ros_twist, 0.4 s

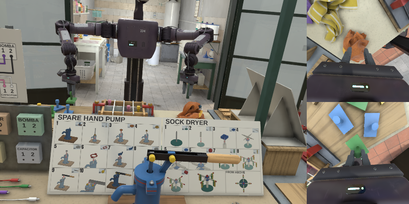R 381 -421 123, 0 0 -100, -50 -87 0, 21. L 485 322 195, 0 0 -100, -77 -64 0, 38. Base. Camera 1979 -73 664, -93 11 -34, 9 99 8

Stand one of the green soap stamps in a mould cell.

right_twist: {linear: {x: 0.053, y: 0.121, z: 0.176}, angular: {x: 0.00, y: 0.00, z: 0.00}}
right_gripper: {position: 0.000}
left_twist: {linear: {x: -0.001, y: -0.001, z: 0.001}, angular: {x: 0.00, y: 0.00, z: 0.00}}
left_gripper: {position: 0.038}
cmd_vel: {linear: {x: 0.000, y: 0.000}, angular: {z: 0.000}}
